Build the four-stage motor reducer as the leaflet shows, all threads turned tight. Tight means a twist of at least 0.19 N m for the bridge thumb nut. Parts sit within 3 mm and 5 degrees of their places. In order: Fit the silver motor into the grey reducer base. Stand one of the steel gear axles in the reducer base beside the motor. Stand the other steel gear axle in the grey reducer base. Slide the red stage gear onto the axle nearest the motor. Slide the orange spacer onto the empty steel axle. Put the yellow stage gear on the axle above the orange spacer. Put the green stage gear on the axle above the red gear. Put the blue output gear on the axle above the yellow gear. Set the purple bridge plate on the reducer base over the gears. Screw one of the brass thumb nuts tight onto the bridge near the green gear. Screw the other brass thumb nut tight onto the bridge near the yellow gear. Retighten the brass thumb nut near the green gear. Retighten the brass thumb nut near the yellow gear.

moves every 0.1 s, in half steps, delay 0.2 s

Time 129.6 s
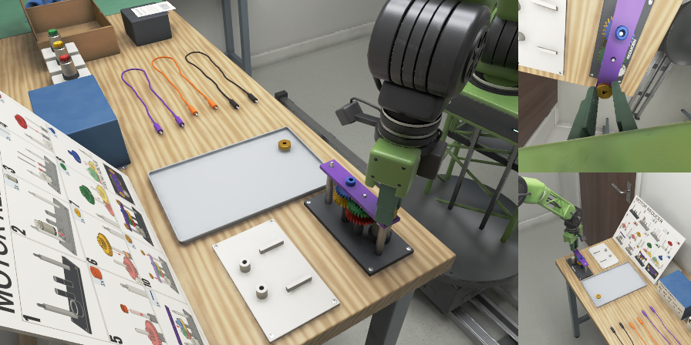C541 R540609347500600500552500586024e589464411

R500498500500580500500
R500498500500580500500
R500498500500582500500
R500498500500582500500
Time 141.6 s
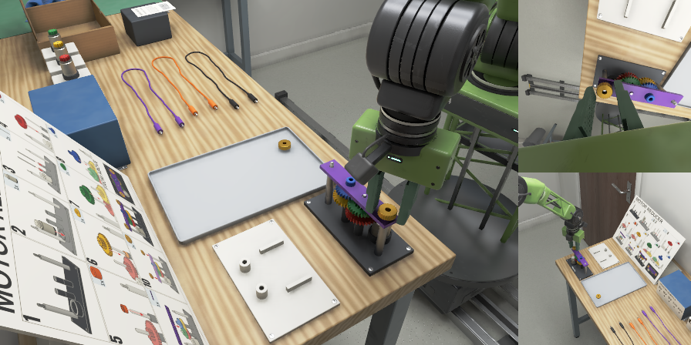C541 R540609347500600500412500548032e589463412

R500500500500420500500
R500500500502420500500
R500500500502420500500
R500500500500418500500
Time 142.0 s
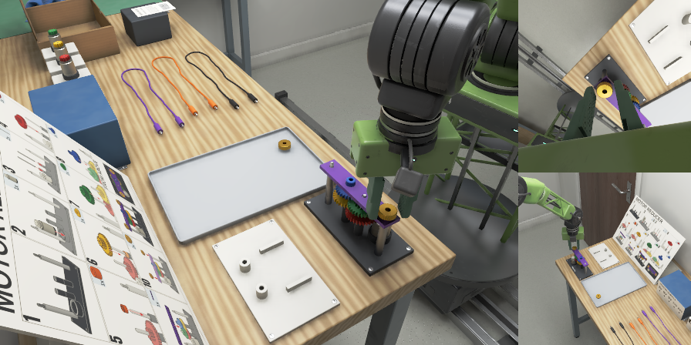C541 R540609347500600499401500489032e589463412

R500500500500418500500
R500500500500420500500
R500500500500420500500
R500500500500420500500
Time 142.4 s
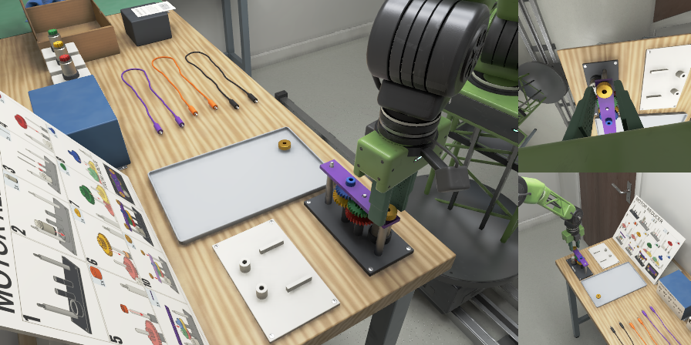C541 R539609347500600500425500433032e589464412

R500500500500420500500
R500500500500418500500
R500500500500418500500
R500500500500420500500
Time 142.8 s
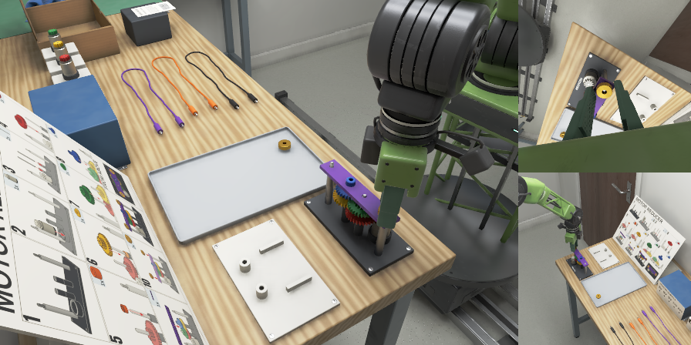C541 R540609347500600500477500403032e589463412

R500500500500420500500
R500500500500420500500
R500500500500440500500
R500500500500472500500
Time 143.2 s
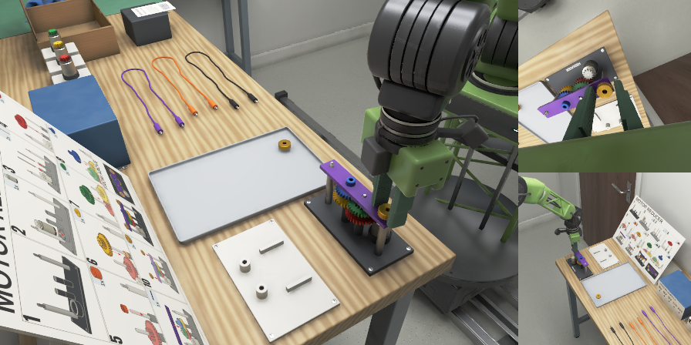C541 R540609347500600500538500407032e589464412

R500500500
hold
R500500500500502500468
hold
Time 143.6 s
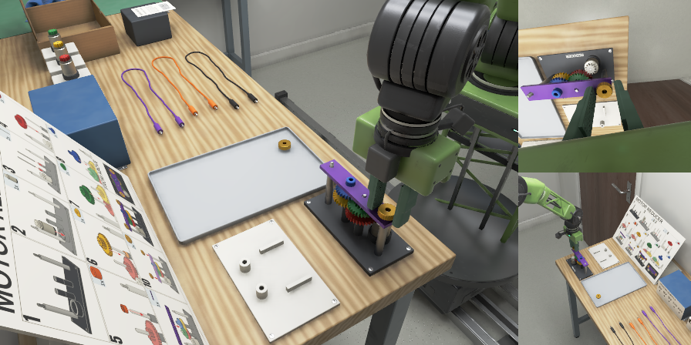C541 R540609347500600500562500421032e589464412

R500500500
hold
hold
R500498500500520500500
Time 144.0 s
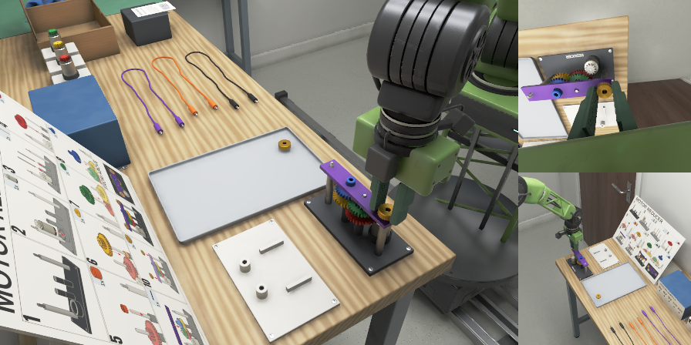C541 R540609347500600500561500421024e589464411

R500498500500554500500
R500500500500574500500
R500500500500580500500
R500498500500580500500
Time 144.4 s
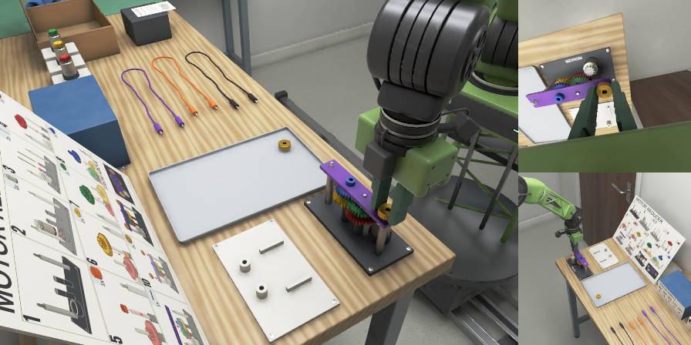C541 R540609347500600500551500414023e589464411

R500498500500580500500
R500498500500580500500
R500498500500580500500
R500498500500580500500
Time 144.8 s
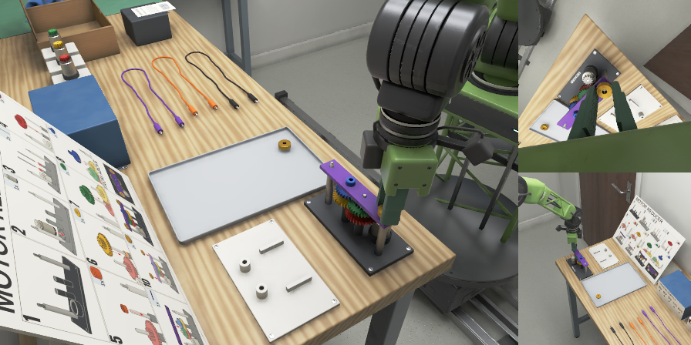C541 R539609347500600500486500401023e589464411

R500498500500580500500
R500498500500580500500
R500498500500580500500
R500498500500580500500
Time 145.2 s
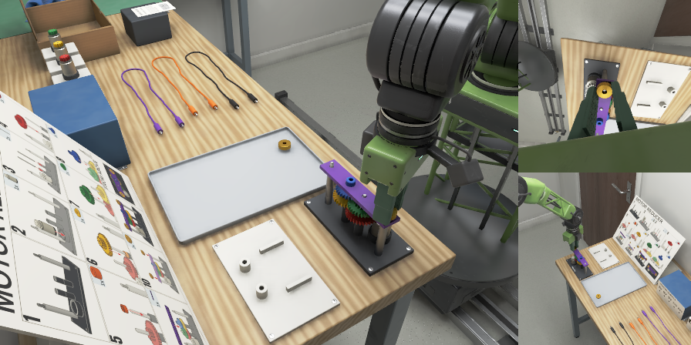C541 R540609347500600500438500422023e589464412

R500498500500580500500
R500498500500580500500
R500498500500580500500
R500498498500580500500
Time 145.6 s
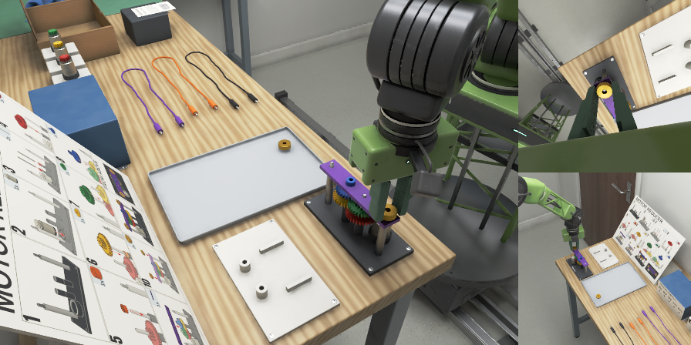C541 R540609347500600500402500479023e589464412

R500498498500580500500
R500498500500580500500
R500498500500580500500
R500500500500560500500
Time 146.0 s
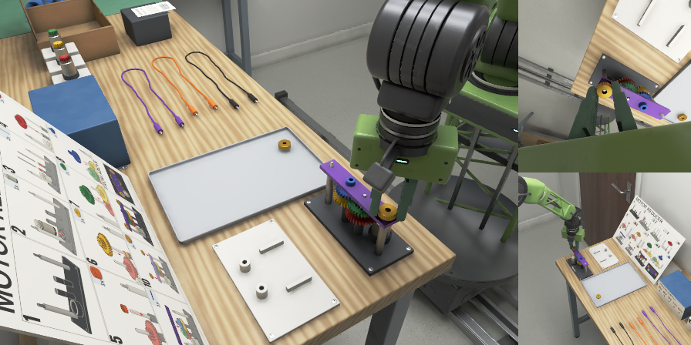C541 R540609347500600500405500531024e589464411

R500500500500528500500
hold
hold
hold
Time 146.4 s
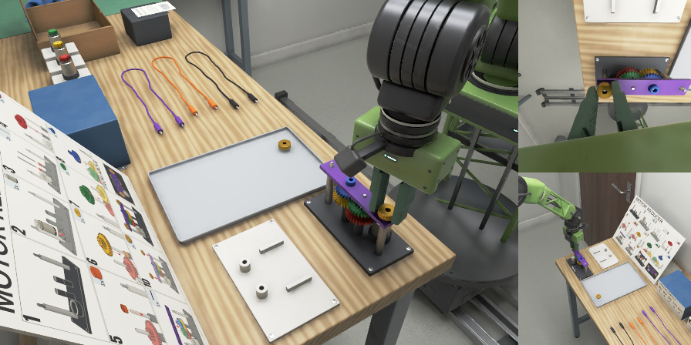C541 R540609347500600500430500572024e589464412

R500500500500534500500
R500500500500570500500
R500500500500564500500
R500500500500530500500
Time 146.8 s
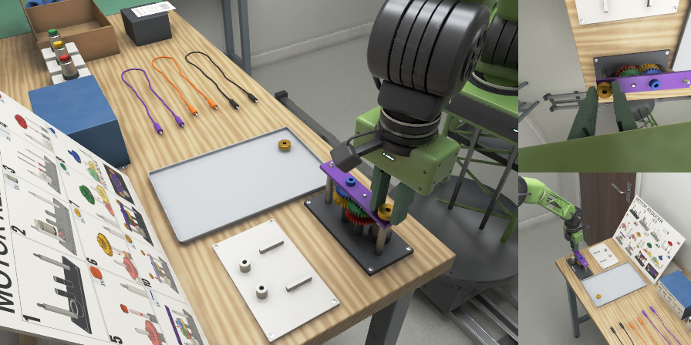C541 R540609347500600500445500583024e589464412

R500500500500508500500
hold
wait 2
R500500500500502500510
R500500500500502500508
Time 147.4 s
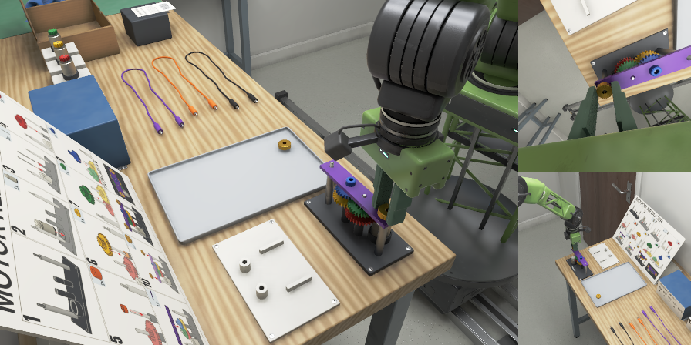C541 R540609347500600500463500593024e589464412

R500500500500500500500
hold
hold
hold
R500480500
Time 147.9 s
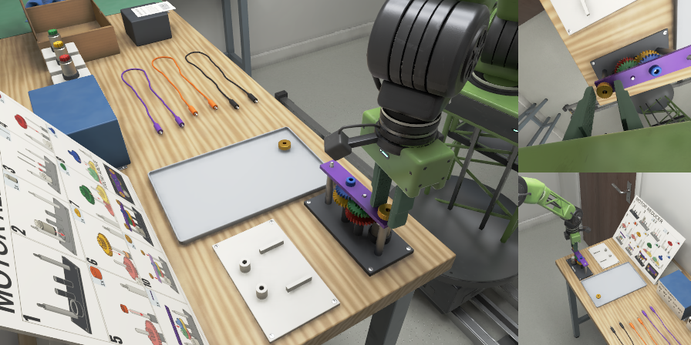C541 R540609347500600500464500593032e589464412

R498464506500498500503
R487462532500490500500
R471474559500482500500
R462488577500478500500
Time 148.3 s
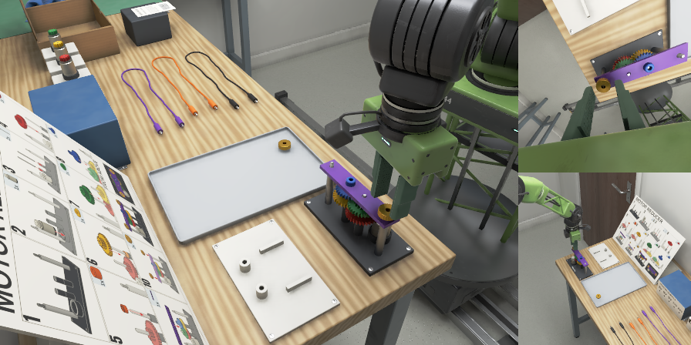C541 R539604348500600500462500593035e591462414

R460502585500476500500
R458510587500474500500
R458514589500476500500
R458516587500476500500
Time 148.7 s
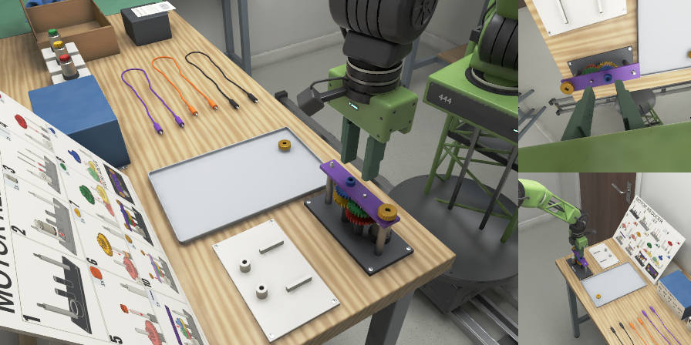C541 R532602363500600500449500586035e588458424

R458520585502476500500
R460522587502476502500
R458524585500474502500
R460524585500474500500
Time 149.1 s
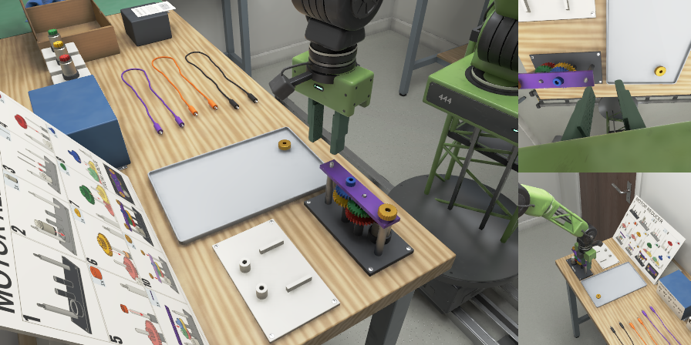C541 R522606384500600500432500574035e582457432

R460530583502476500500
R462534579502476500500
R466540573500478500500
R473540555500482500500
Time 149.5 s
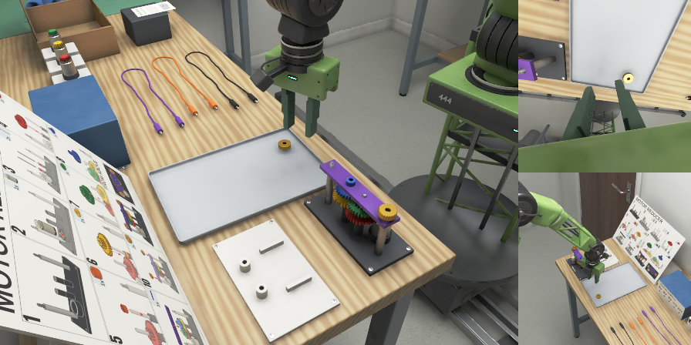C541 R513612403500600500419500559035e575458440

R483534534502486502500
R492522514
R498508504500498500500
hold
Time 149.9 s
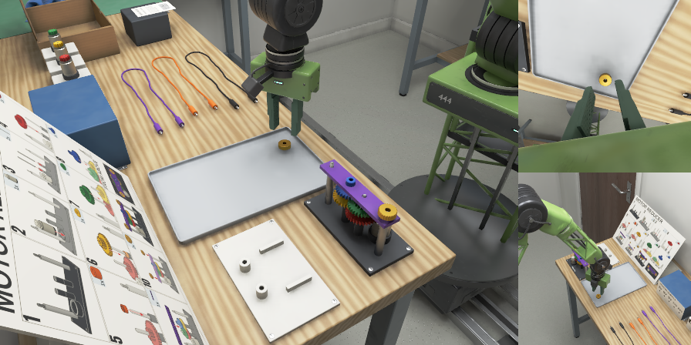C541 R508620413500600500413500549035e566461444

hold
hold
R502520500
R502538500
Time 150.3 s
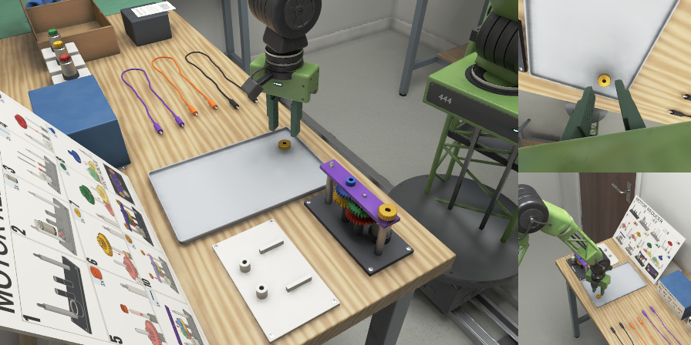C541 R508621413500600500412500548035e565462444

R500540498
R502528500
R500518500
R500512500
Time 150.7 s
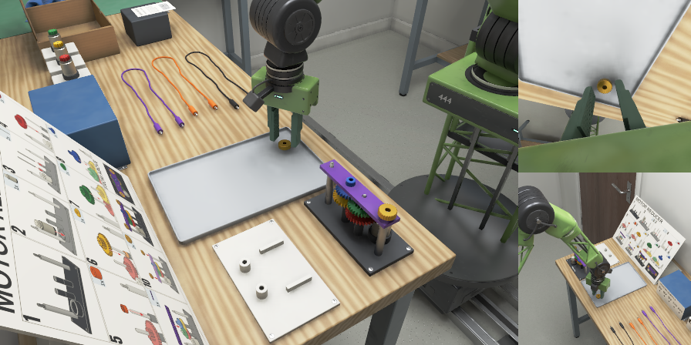C541 R508627413500600500412500548035e561465442

hold
hold
R500500500500500500465
hold
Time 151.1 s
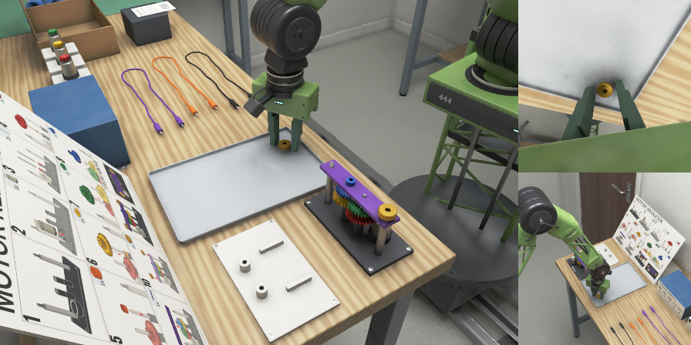C541 R508630413500600500412500548035e559466440

hold
hold
hold
hold
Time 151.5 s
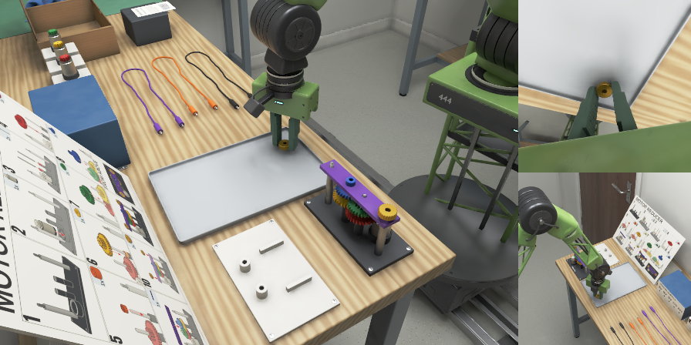C541 R508630413500600500412500548024e559466440

R500488500
R500476500
R500464500
R500456498500498500500
R506450486500484500500
